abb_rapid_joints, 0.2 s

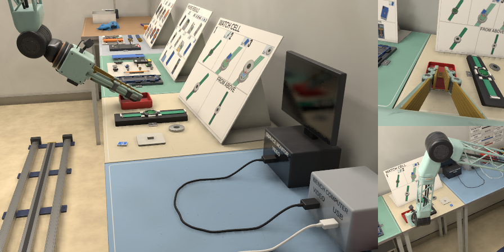R joints -75 61 107 -97 54 -15, 504 703 32, 83 0 -55, 0 -100 1, 19. Torso joints 162. Base. Camera 419 -565 414, 19 91 -36, 98 -21 0
MoveAbsJ [-74.7,60.6,107.4,-97.0,54.1,-14.7], vmax, fine, tool0;
g_MoveTo 19.2;
Set_torso [161.9];
Set_base [0.0,0.0,0.0];

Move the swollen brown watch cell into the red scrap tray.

MoveAbsJ [-74.7,60.6,107.4,-97.0,54.0,-14.7], vmax, fine, tool0;
g_MoveTo 30.6;
